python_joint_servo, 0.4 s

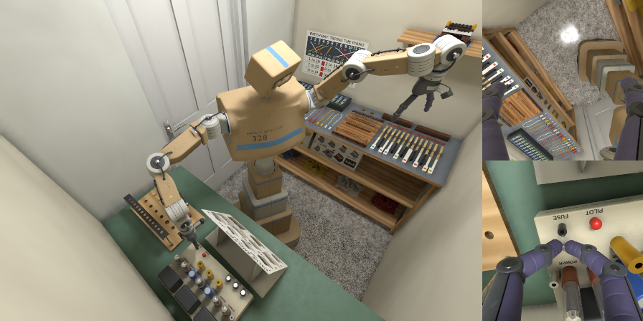R joints 88 66 -113 84 -65 2 90, 349 -509 137, 0 0 -100, 95 32 0, 1, tips 0 -8 146, 0 10 146. L joints 149 2 147 45 -45 113 -163, 388 436 648, 0 0 -100, 0 -100 0, 126, tips 0 75 146, 0 -74 147. Torso joints 627. Base. Camera 880 -359 1227, -65 16 -74, 31 95 -7
right.servo_j([1.540, 1.149, -1.965, 1.464, -1.142, 0.030, 1.573])
right.gripper.move(0.001)
right.move_thumb(0.000, -0.008, 0.146)
right.move_index(0.000, 0.010, 0.146)
left.servo_j([2.593, 0.027, 2.559, 0.793, -0.785, 1.964, -2.838])
left.gripper.move(0.126)
left.move_thumb(0.000, 0.075, 0.146)
left.move_index(0.000, -0.074, 0.147)
torso.move(0.627)
base.move(0.000, 0.000, 0.000)

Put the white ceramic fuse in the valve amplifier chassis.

right.servo_j([1.524, 1.158, -1.964, 1.462, -1.118, 0.029, 1.562])
right.gripper.move(0.000)
right.move_thumb(0.000, 0.003, 0.141)
right.move_index(0.000, -0.006, 0.139)
left.servo_j([2.592, 0.027, 2.559, 0.792, -0.784, 1.965, -2.837])
